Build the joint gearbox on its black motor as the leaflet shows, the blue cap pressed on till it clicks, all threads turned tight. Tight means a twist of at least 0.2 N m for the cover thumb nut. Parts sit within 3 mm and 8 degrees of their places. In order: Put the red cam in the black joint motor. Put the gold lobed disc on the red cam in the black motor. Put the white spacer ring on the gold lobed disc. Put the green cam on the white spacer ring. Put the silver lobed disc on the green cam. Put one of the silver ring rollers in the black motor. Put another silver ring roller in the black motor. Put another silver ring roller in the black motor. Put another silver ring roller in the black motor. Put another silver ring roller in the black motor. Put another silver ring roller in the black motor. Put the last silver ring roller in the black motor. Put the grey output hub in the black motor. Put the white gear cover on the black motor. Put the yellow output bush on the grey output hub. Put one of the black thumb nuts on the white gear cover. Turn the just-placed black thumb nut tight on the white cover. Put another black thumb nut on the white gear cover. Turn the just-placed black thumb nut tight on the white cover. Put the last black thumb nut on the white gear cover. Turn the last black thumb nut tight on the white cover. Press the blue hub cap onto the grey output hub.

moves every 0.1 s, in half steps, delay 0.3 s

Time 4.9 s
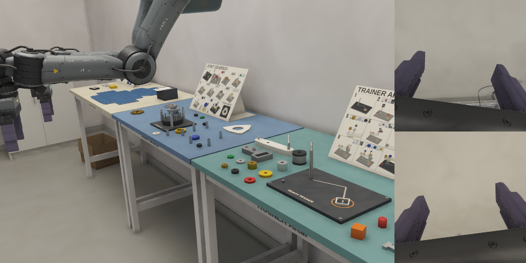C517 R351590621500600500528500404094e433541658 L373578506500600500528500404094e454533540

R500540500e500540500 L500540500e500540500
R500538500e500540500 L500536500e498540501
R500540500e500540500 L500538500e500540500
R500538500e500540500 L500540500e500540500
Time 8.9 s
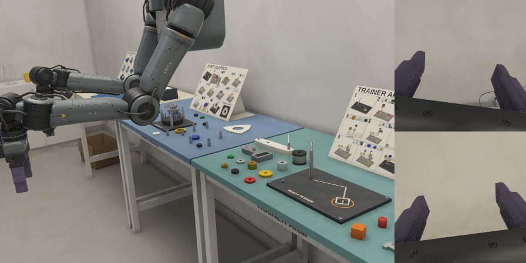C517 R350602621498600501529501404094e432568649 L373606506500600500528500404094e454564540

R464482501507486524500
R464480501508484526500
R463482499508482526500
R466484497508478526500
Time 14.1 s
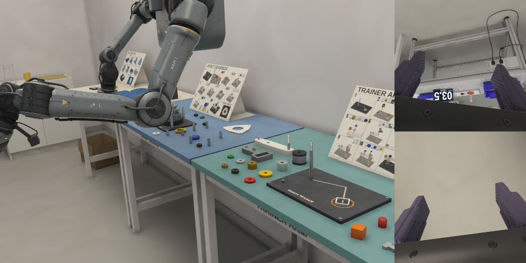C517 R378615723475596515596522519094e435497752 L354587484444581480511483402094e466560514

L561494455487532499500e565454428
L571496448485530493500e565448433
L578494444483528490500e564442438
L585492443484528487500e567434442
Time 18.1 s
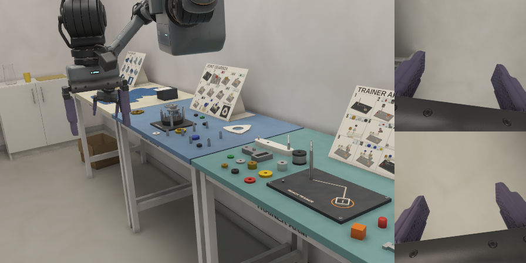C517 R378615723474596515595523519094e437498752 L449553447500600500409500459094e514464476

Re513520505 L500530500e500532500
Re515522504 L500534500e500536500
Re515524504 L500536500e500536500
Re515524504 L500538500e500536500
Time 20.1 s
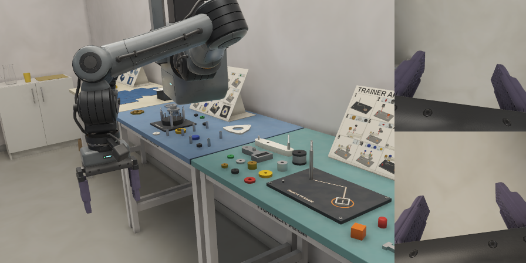C517 R378615723474596515595523519094e451528755 L449596447500600500409500459094e514506476

R500502500e500524500 L500524500e500524500
Re500520500 L500522500e500520500
Re500518500 L500520500e500518500
R500502500e500514500 L500516500e500516500
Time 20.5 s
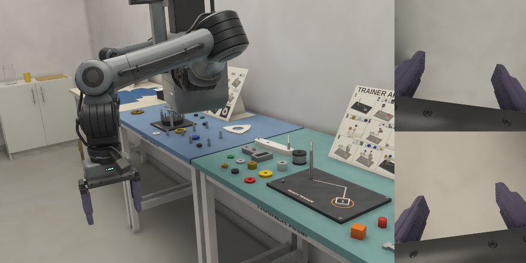C517 R378615723474596515595523519094e453536755 L449603447500600500409500459094e514513476

Re500510500 L500510500e500512500
R500502500 L500506500
hold
L500502500
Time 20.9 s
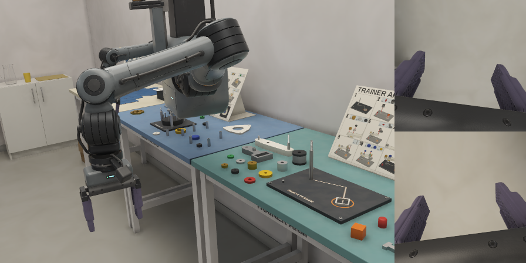C517 R378615723474596515595523519094e453540755 L449607447500600500409500459094e514517476

hold
L500502500
hold
R502500503500500500460
R519496524499498498460
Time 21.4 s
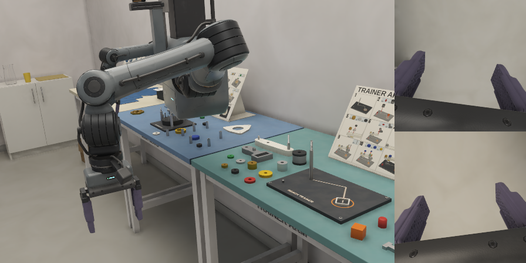C517 R378615723474596515595523519094e453541755 L449607447500600500409500459094e514518476

R540492548497498495460e564456497
R558490569497498492500e585426490
R566488581497496492462e590420479
R568488584497496492500
R568492584497496492500
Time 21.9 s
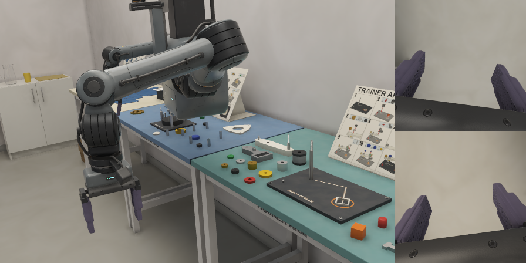C517 R382614728476596513596521520080e460536755 L449607447500600500409500459094e514518476

R568494584495496493500
R569496586495496493500
R569498586497496492500e550498485
R568502584496496491500e538502488
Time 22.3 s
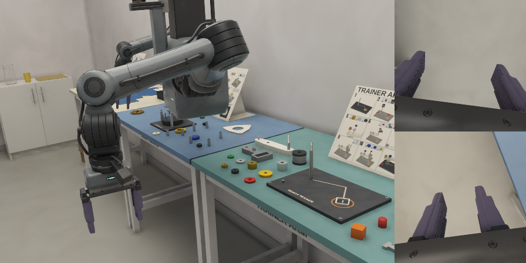C517 R397612747482598511596515522042e479523751 L449607447500600500409500459094e514518476

R569506581496496491500e526496489
R570508583497496492500e518492490
R568512584497496492500
R568518584497496492500
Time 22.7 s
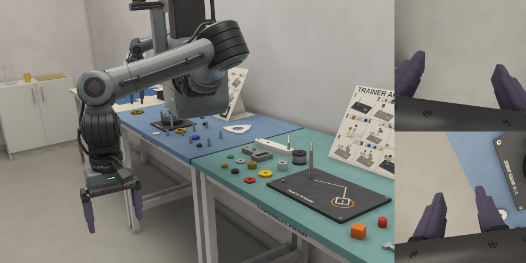C517 R412612766487599507596511525042e490521747 L449607447500600500409500459094e514519476

R567526583497496492500
R565534579497498492500e474498508
R561546574497498492500
R555558569498496494500
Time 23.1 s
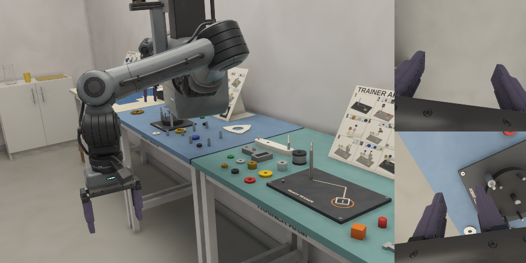C517 R426614782492600504596507528042e492519745 L449607447500600500409500459094e514518476

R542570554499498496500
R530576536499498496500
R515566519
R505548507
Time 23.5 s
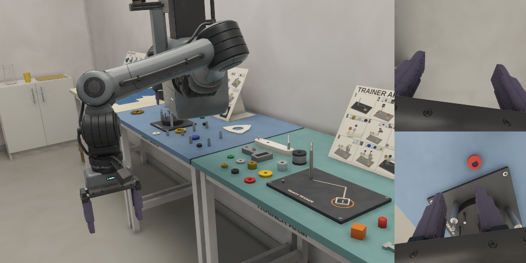C517 R440623799498600500595502530042e486521748 L449607447500600500409500459094e514518476

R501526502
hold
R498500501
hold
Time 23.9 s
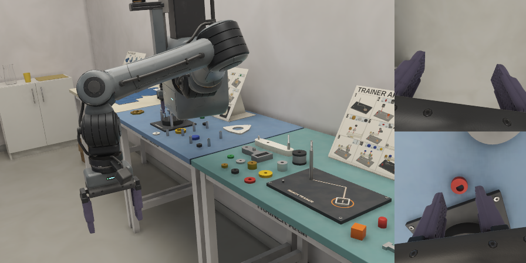C517 R446638806500600499595500531042e481529752 L449607447500600500409500459094e514518476

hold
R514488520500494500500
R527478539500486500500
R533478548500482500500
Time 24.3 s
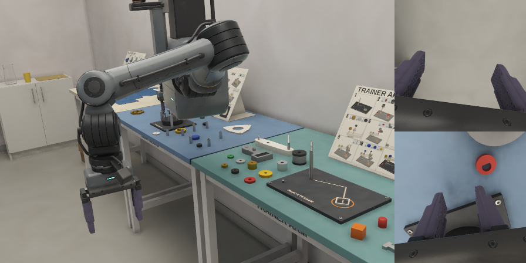C517 R446640807500600500595500531042e481530752 L449607447500600500409500459094e514518476

R530488543500482500500
R519510528
R508528512500496500500
R501522502
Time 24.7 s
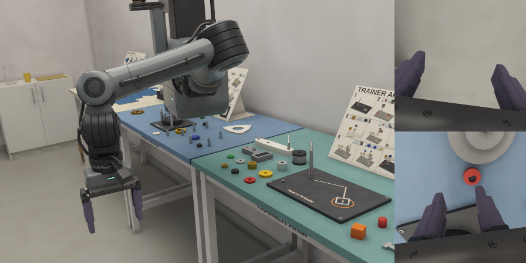C517 R451636814500600500592500539042e478529752 L449607447500600500409500459094e514518476

R500508500
hold
hold
R500514500
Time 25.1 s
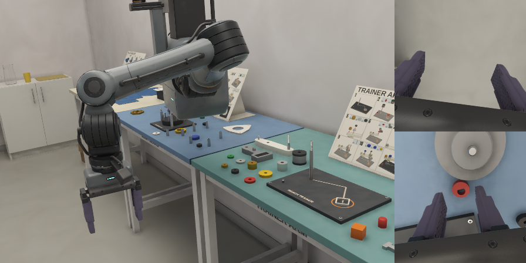C517 R453639817500600499590500544042e476532754 L449607447500600500409500459094e514518476

R500530500
R498534501
R500528500
R500516500
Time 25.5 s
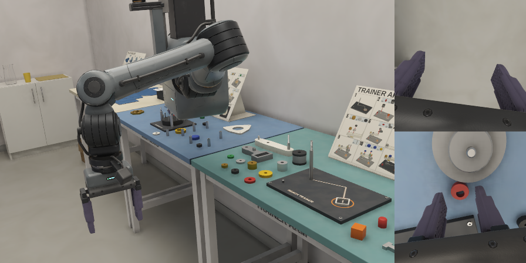C517 R454642818500600500590500544042e476533754 L449607447500600500409500459094e514518476

hold
hold
R500500500503500501460
R500500500502500499460
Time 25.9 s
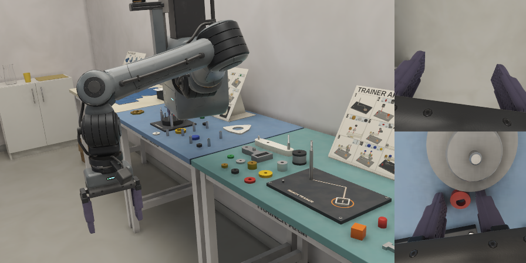C517 R454647818500600500590500544042e474536755 L449607447500600500409500459094e514518476

R500500500500500500460
hold
R500500500500500500469
hold
hold
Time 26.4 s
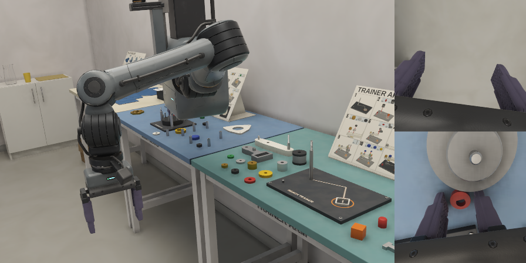C517 R453647818500600500590500544031e475536755 L449607447500600500409500459094e514518476

hold
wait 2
R500476500e512490496
R502450499500502500500
R502434496500512500500
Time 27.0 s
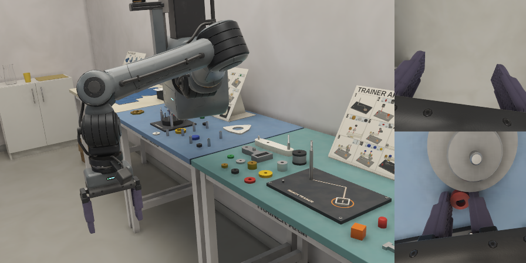C517 R453647818500600500590500544026e475536755 L449607447500600500409500459094e514518476

R501428487498526501500
R501440473498552501500
R503460462499576498500
R502474457499586498500
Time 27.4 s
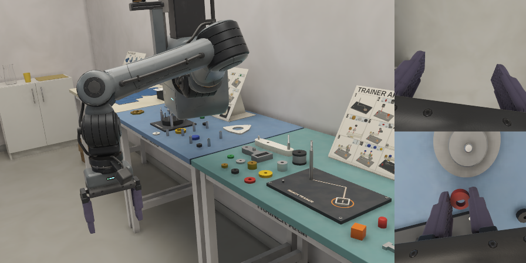C517 R454635817500600501593500538026e478531753 L449607447500600500409500459094e514518476

R501480456498588501500
R502482457498588501500
R502484457500588500500e549518486
R501488456500588500500e539506485
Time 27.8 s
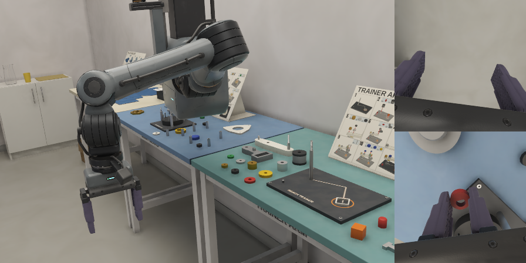C517 R454627810500600501599500490026e488526750 L449607447500600500409500459094e514518476

R501490456498588501500e529494485
R502490457498588501500e523484484
R502492457498588501500e520482484
R502494457500590500500e523490484
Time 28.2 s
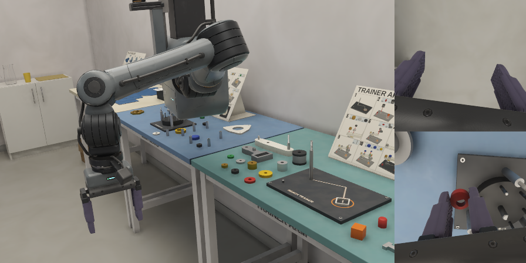C517 R454623799500600501565500424026e498528746 L449607447500600500409500459094e514518476

R500496458500586500500e521492485
R502498467498564501500e511486488
R501498480498542501500e509492492
R501500484500534500500e511504495
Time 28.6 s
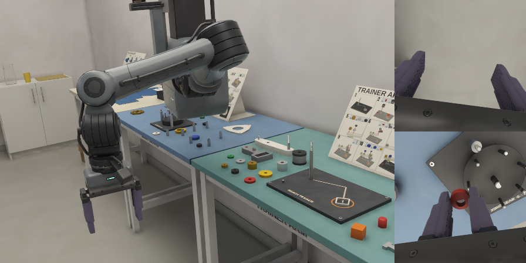C517 R455622790500600501510501401026e504525742 L449607447500600500409500459094e514518476

R501500484499532498500e502490496
R500500486500532500500e476442490
R499500481500538500500e443396481
R501502473498552501500e427390475
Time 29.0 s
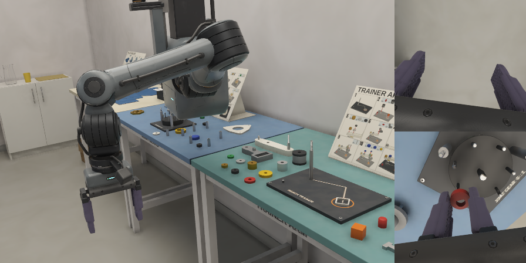C517 R455621784500600500468500405026e507524740 L449607447500600500409500459094e514518476

R501504470499560503500e427410475
R503508469501562502500e446442482
R503514469500562500500e472472491
R500522476498550501500e481492501
